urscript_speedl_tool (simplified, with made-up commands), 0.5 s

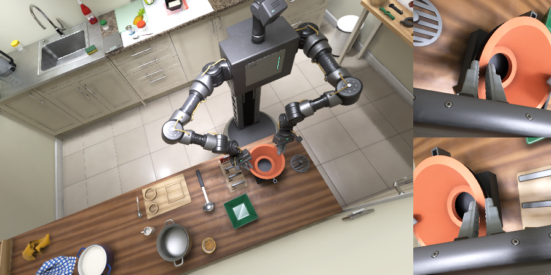R 30 1187 347, 46 84 -28, -86 35 -36, 12. L 211 1187 426, -14 84 -53, -86 -37 -36, 12. Base. Camera 1348, -16 89 42, 98 18 0

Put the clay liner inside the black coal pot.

right: speedl(in_tool([-0.002, 0.000, 0.003, 0.00, -0.01, 0.00]), a=5)
right: rq_move(182)
left: speedl(in_tool([-0.001, 0.000, 0.003, 0.01, 0.01, 0.01]), a=5)
left: rq_move(181)
set_base([0.000, 0.000, 0.000])
